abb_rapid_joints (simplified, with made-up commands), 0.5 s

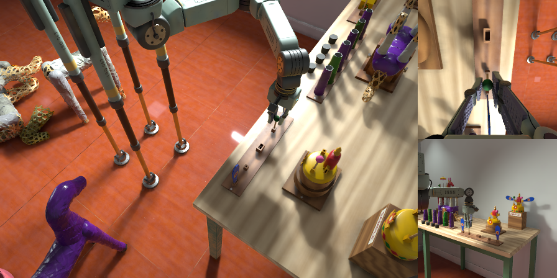R joints -68 91 89 113 89 91 45, 672 93 84, 0 0 -100, -100 -1 0, 19. Torso joints 618. Base. Camera 854 -517 882, -34 43 -84, 81 59 -2
MoveAbsJ [-68.3,90.9,88.7,113.1,88.7,90.8,44.8], v10, fine, tool0;
g_MoveTo 19.2;
Set_torso [618.4];
Set_base [0.0,0.0,0.0];

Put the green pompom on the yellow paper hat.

MoveAbsJ [-67.5,93.5,85.2,111.9,84.9,93.1,45.0], v80, fine, tool0;
g_MoveTo 18.8;
